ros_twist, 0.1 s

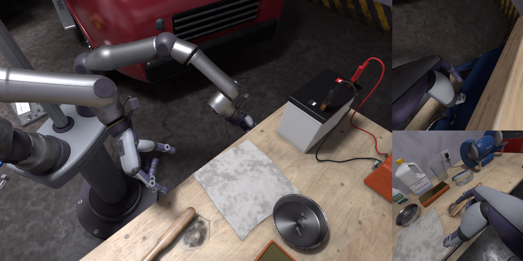R 552 -149 1054, 72 25 -65, 16 -97 -19, 61, tips 16 -6 137, 28 107 138, 6 36 99, -11 31 88. L 769 263 787, 85 -25 -47, 15 -74 65, 12, tips 16 -27 137, 25 -74 138, 5 -36 99, -11 -31 88. Camera 749 -414 1654, -22 56 -80, 94 35 -2

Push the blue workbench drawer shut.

right_twist: {linear: {x: -0.003, y: -0.003, z: -0.003}, angular: {x: 0.00, y: 0.00, z: 0.00}}
right_gripper: {position: 0.070}
right_thumb: {thumb_x: 0.000, thumb_y: 0.000, thumb_z: 0.000}
right_index: {index_x: 0.000, index_y: 0.000, index_z: 0.000}
right_middle: {middle_x: 0.000, middle_y: 0.000, middle_z: 0.000}
right_ring: {ring_x: 0.000, ring_y: 0.000, ring_z: 0.000}
left_twist: {linear: {x: 0.066, y: -0.037, z: 0.000}, angular: {x: 0.00, y: 0.02, z: -0.09}}
left_gripper: {position: 0.017}
left_thumb: {thumb_x: 0.000, thumb_y: 0.000, thumb_z: 0.000}
left_index: {index_x: 0.000, index_y: 0.000, index_z: 0.000}
left_middle: {middle_x: 0.000, middle_y: 0.000, middle_z: 0.000}
left_ring: {ring_x: 0.000, ring_y: 0.000, ring_z: 0.000}
